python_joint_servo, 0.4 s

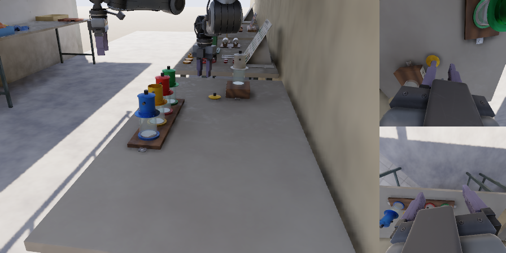R joints 19 -7 -40 82 33 -103 7, 463 6 241, 0 0 -100, 0 -100 0, 94. L joints 0 19 -93 105 19 -86 130, 44 -26 124, 0 0 -100, 83 -55 0, 32. Torso joints 697. Base. Camera 247 1301 469, -9 -91 -41, -99 10 0
right.servo_j([0.329, -0.118, -0.692, 1.428, 0.579, -1.792, 0.124])
right.gripper.move(0.094)
left.servo_j([-0.003, 0.335, -1.623, 1.834, 0.327, -1.500, 2.278])
left.gripper.move(0.032)
torso.move(0.697)
base.move(0.000, 0.000, 0.000)

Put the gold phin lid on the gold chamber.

right.servo_j([0.329, -0.119, -0.691, 1.428, 0.579, -1.791, 0.123])
left.servo_j([-0.055, 0.247, -1.691, 1.605, 0.402, -1.350, 2.369])
